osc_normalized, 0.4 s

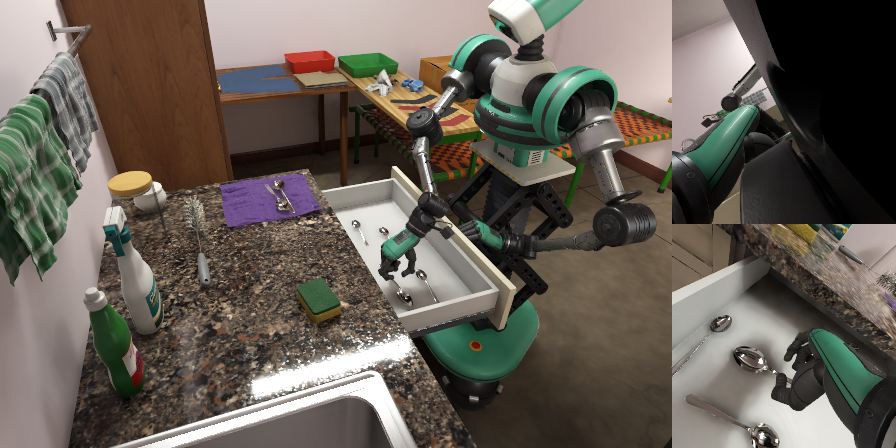R 495 225 37, 1 11 -99, 100 2 1, 11, tips 18 28 106, 18 65 108, 6 43 74, -10 40 66, -21 39 60. L 250 110 27, 81 -36 -46, -42 19 -89, 0, tips 17 -47 122, 19 -55 126, 5 -40 120, -13 -47 122, -27 -55 108. Base. Camera 925 1002 826, -26 -78 -57, -95 32 -1

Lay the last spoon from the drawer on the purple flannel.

[-0.010, -0.007, -0.109, 0.000, 0.000, 0.000, 0.77, 0.000, 0.000, 0.000, 0.000, 0.000, 0.000, 0.000, 0.000, 0.000, 0.000, 0.000, 0.000, 0.000, 0.000, 0.000, 0.000, 0.000, 0.000, 0.000, 0.000, 0.000, 1.00, 0.000, 0.000, 0.000, 0.000, 0.000, 0.000, 0.000, 0.000, 0.000, 0.000, 0.000, 0.000, 0.000, 0.000, 0.000, 0.000, 0.000, 0.000]
